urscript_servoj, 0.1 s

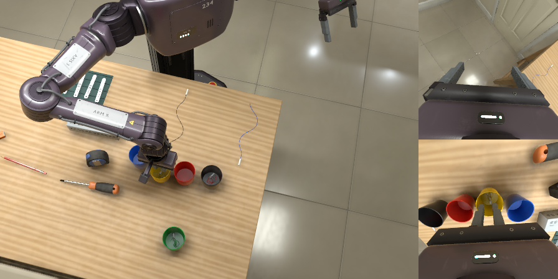R joints 109 60 -119 119 -75 2 9, 403 -264 887, 0 0 -100, -68 -73 0, 18. L joints 140 10 89 143 84 5 -52, 291 448 1035, 67 0 -74, 14 -98 12, 110. Torso joints 704. Base. Camera 850 -345 2236, -32 18 -93, 45 89 2
servoj([1.8940, 1.0554, -2.0773, 2.0705, -1.3040, 0.0323, 0.1560]) # right
rq_move(212) # right
servoj([2.4430, 0.1661, 1.5470, 2.5010, 1.4615, 0.0803, -0.9147]) # left
rq_move(0) # left
set_torso([0.704])
set_base([0.000, 0.000, 0.0000])

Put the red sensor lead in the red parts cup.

servoj([1.9826, 0.9122, -2.0935, 2.0167, -1.3171, 0.1546, 0.3579]) # right
rq_move(205) # right
servoj([2.4444, 0.1570, 1.5433, 2.4991, 1.4625, 0.0857, -0.9043]) # left
set_torso([0.701])
set_base([0.000, 0.000, 0.0002])
